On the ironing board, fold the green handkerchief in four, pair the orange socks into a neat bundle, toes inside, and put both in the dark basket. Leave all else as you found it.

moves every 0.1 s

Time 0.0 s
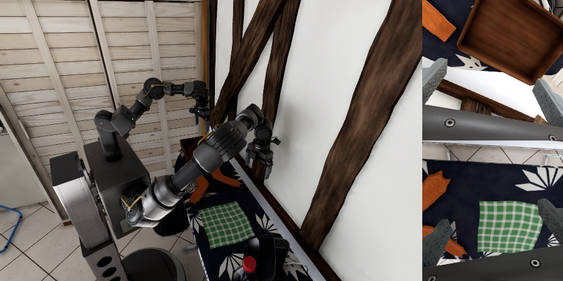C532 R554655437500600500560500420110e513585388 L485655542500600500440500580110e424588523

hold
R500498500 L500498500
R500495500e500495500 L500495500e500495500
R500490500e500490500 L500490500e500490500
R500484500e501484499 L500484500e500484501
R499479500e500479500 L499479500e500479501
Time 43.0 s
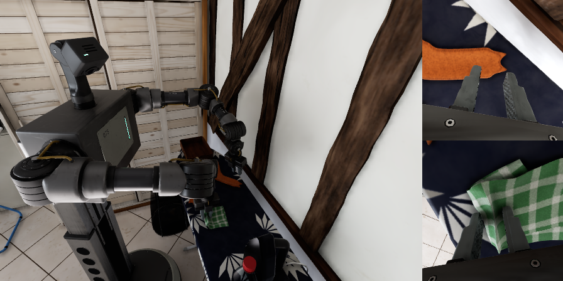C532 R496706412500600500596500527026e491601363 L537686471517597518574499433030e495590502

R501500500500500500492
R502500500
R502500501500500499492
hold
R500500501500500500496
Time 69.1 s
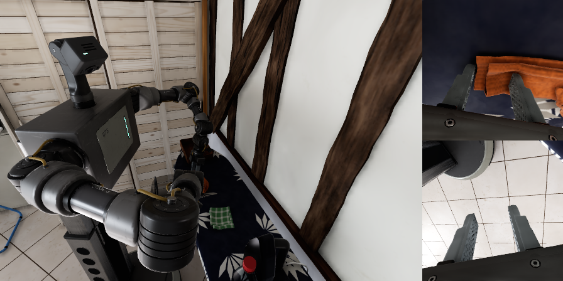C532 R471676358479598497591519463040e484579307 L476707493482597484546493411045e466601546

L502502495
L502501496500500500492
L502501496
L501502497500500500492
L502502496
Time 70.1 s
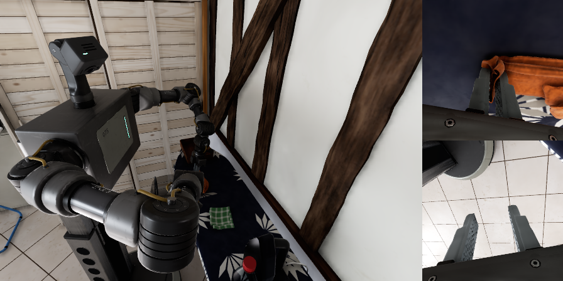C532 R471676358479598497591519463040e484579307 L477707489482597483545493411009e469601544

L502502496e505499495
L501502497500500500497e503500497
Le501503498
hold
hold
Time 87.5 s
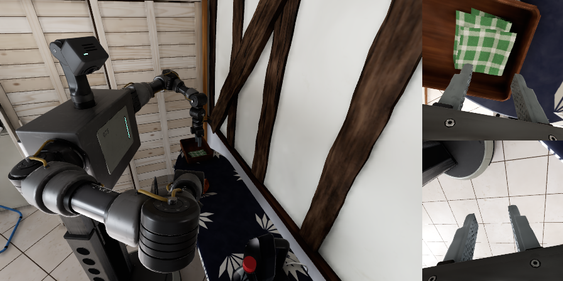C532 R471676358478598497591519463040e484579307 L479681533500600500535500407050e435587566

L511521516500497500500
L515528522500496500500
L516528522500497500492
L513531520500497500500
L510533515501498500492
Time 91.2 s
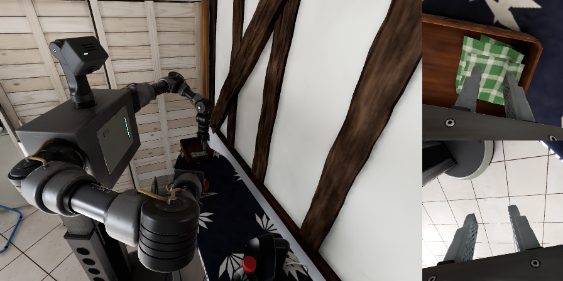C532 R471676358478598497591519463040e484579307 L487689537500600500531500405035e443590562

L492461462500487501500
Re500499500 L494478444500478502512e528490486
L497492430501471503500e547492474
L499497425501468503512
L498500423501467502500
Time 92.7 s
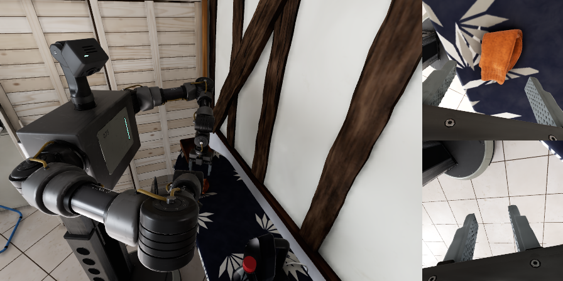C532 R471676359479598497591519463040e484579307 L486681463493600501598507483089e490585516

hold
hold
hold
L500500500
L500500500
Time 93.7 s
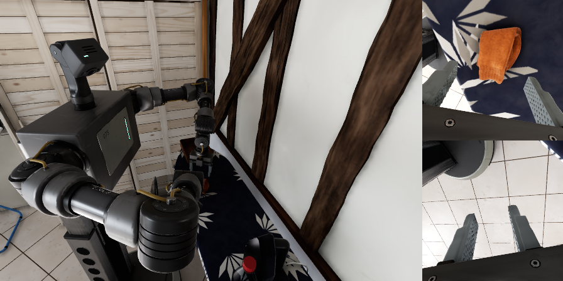C532 R471676358479598497591519463040e484579307 L486685461494600501599506484084e490586516

L498546495501495496500
L499539495500496496500
L499533497
L499528499500499498500
L499526500500500498500e499517497
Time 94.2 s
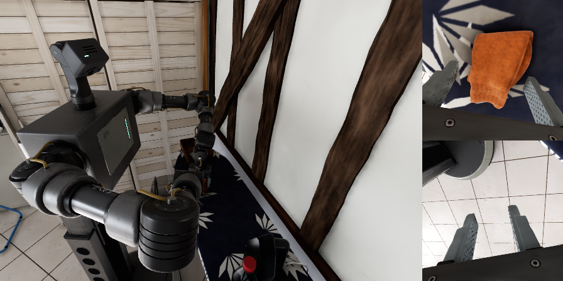C532 R471676358479598497591519463040e484579307 L486702460498600501599502489085e491601512

L499524500
L500516500499500499500
hold
hold
hold
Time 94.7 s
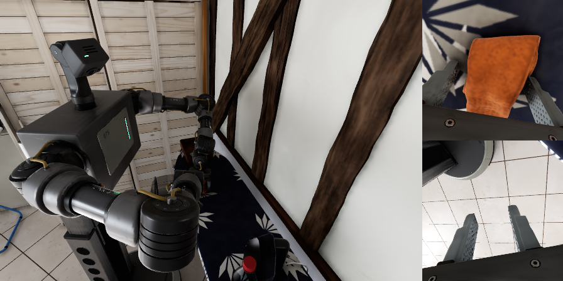C532 R471676358478598497591519463040e484579307 L486707460500600501599500489085e490606511

hold
hold
L499500501
hold
hold
hold
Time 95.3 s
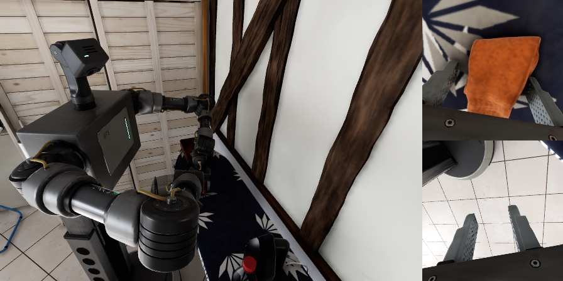C532 R471676358478598497591519463040e484579307 L486707460500600501599500489085e490606512

hold
L499499500500500500482
L500499499500500500464
L500500500
L500500500500500500460
L499500500500500500490
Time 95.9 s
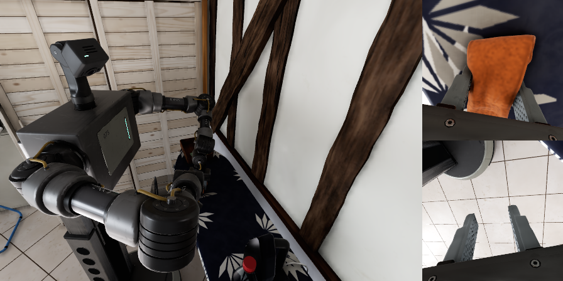C532 R471676358478598497591519463040e484579307 L486707460500600501599500489039e490606512

L500500499500500500490
L500500500500500500494
hold
hold
hold
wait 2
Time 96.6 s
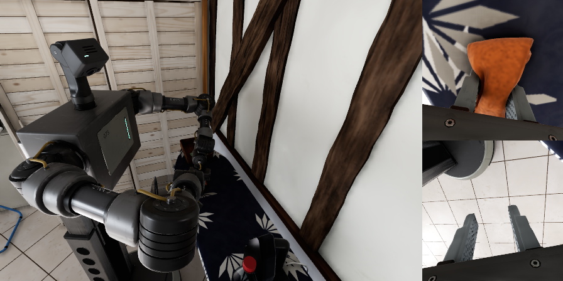C532 R471676358478598497591519463040e484579307 L486707460500600501599500489029e490606512

L500482500501500501500
L500464500501500503500
L501452500501500504500
L500453503501499504500
L498459516501498503500e495466518
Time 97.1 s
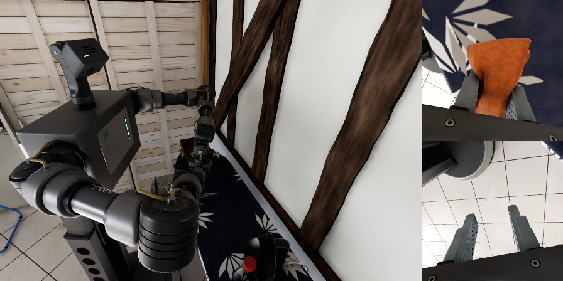C532 R471676358478598497591519463040e484579307 L486690461495600502599505490029e491595513

L496467531500496502500e486471533
Re500499500 L493481547500494501500e477482547
L491492557500492500500e469491554
L490500562500492499500
L491499562500492499500
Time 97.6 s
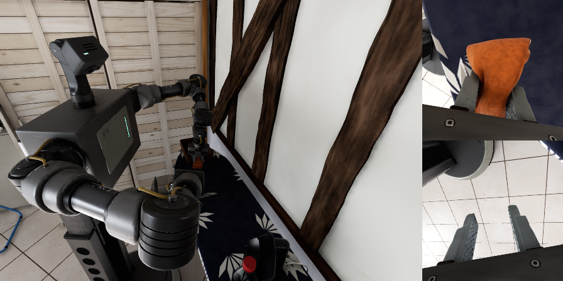C532 R471676358478598497591519463040e484578307 L482683485495600501600505501029e479586534

L490500562501492499500
L491498561501492499500
L491499560501492499500
L491499561500492499500
L491499561500492498500
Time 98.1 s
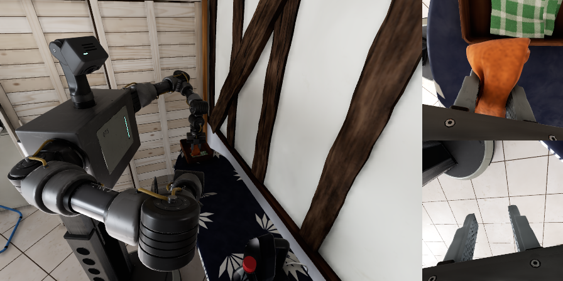C532 R471676358478598497591519463040e484579307 L476683514496600501599504514029e452587557

L491499561500492498500
L491499561501492498500
L491498561501492499500
L491498561500492499500
L491499562500492499500
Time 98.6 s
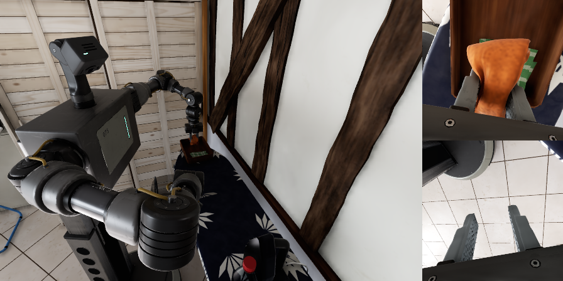C532 R471676358478598497591519463040e484579307 L471682544498600500596502527029e425588568

L491499561500492498500e460509508
L491499557501492498500e467509506
L494499537e480506503
L498499517e493501500
hold
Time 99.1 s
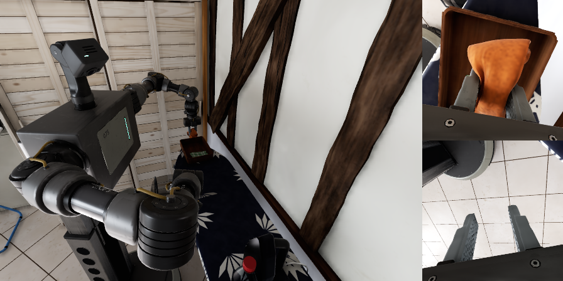C532 R471676358479598497591519463040e484579307 L467682563500600500594500535029e412591571

hold
hold
hold
hold
hold
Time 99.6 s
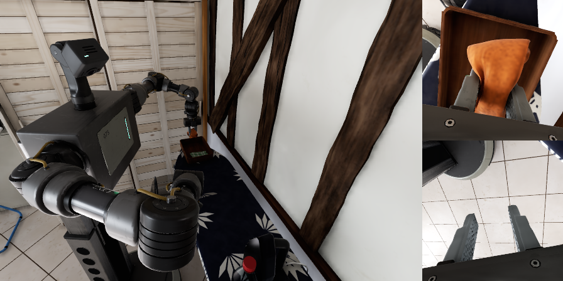C532 R471676358479598497591519463040e484579307 L468682563500600501594500535029e412591570

hold
hold
hold
hold
hold
hold
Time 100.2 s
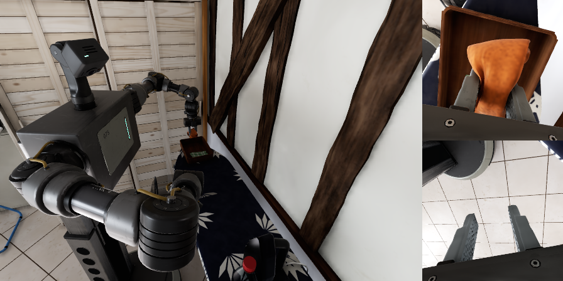C532 R471676358478598497591519463040e484579307 L468682563500600501594500535029e412591570

hold
hold
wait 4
L501516498
L502532496499499500500
L501542495
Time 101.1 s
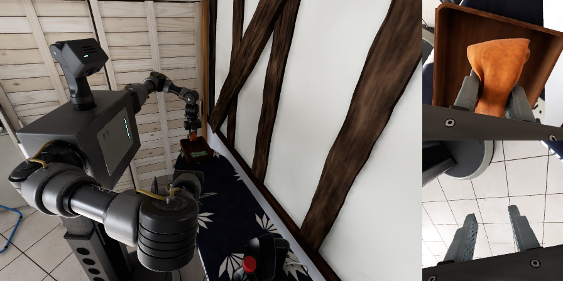C532 R471676358479598497591519463040e484579307 L468689562500600500593500536029e415591570

L502539496
L501532497500500500500
L500524498
L499519499
L500517500
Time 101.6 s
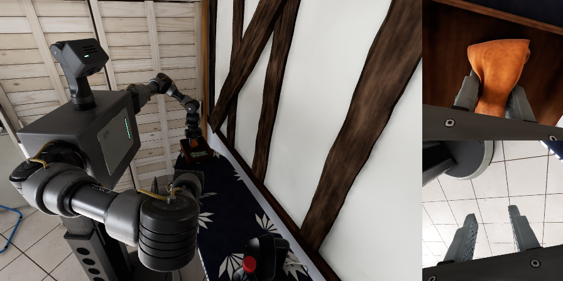C532 R471676358479598497591519463040e484579307 L469703561500600500593500536029e422594569

L500512500
hold
hold
hold
hold
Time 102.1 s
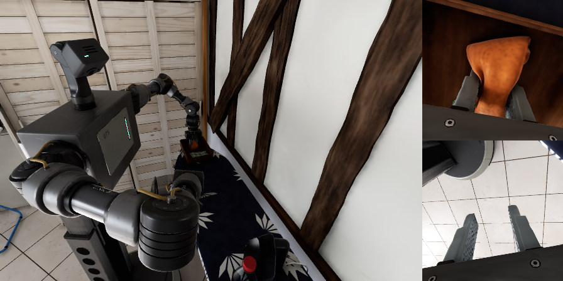C532 R471676358478598497591519463040e484579307 L469705561500600500593500536029e424594569

L500496500500500500522
L500492500500500500540
L500489499
L499486499500500500530
L500478499
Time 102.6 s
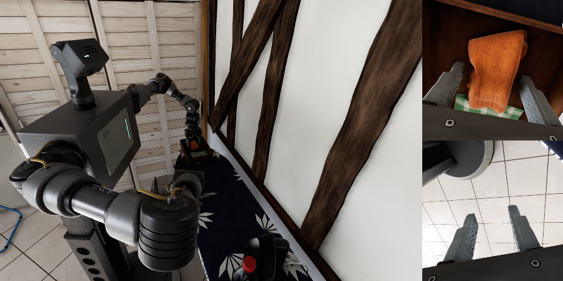C532 R471676358478598497591519463040e484579307 L469701560500600500593500536072e422594569

L500467500500500500504
L499457500
L499451499
L500447498
L501448497
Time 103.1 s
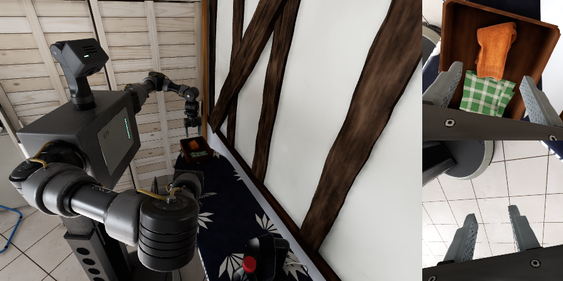C532 R471676358478598497591519463040e484579307 L469679560500600500593500536074e413591570

L501461498
L500478499
L500489499e500496500
L500492499e500496500
L500493499
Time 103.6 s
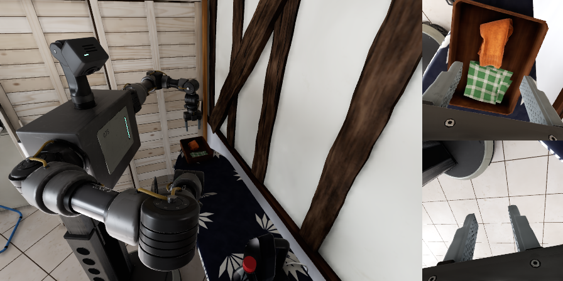C532 R471676358478598497591519463040e484579307 L469669560500600500593500536074e411589571

L500493499
L500492499
L500491499
L500491499
L501491499
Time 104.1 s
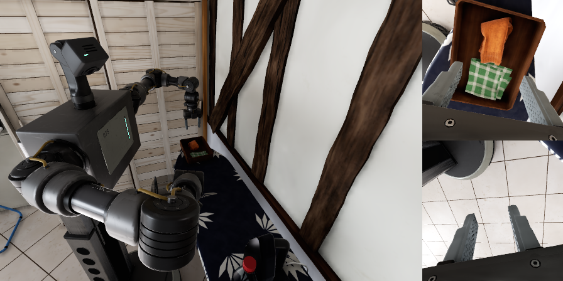C532 R471676358478598497591519463040e484579307 L469665559500600500593500536074e411586571

L501491498
Re499500500 L501491499e502485499
L501491499e501485499
L501491499e501487499
L501492498
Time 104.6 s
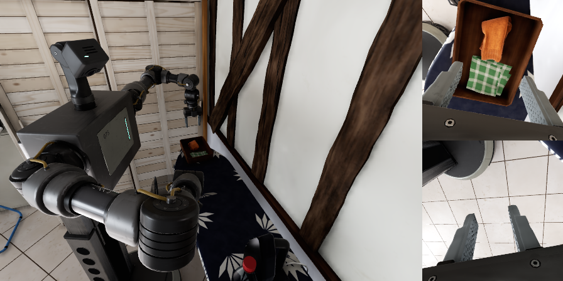C532 R471676358478598497591519463040e484579307 L469661559500600500593500536074e412581570

hold
hold
hold
hold
hold
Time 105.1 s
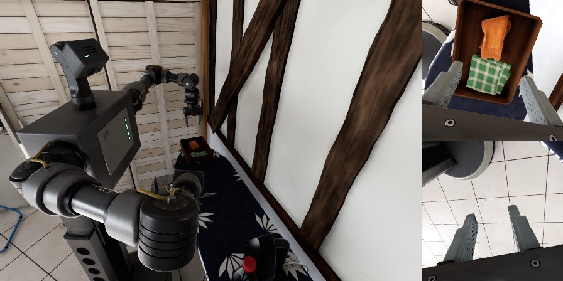C532 R471676358478598497591519463040e484579307 L469661559500600500593500536074e412580570

hold
hold
hold
hold
hold
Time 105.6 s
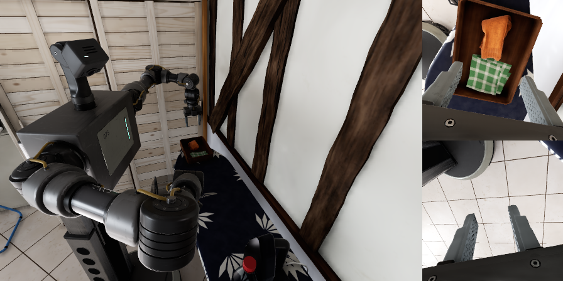C532 R471676358478598497591519463040e484579307 L469661559500600500593500536074e412581570

done
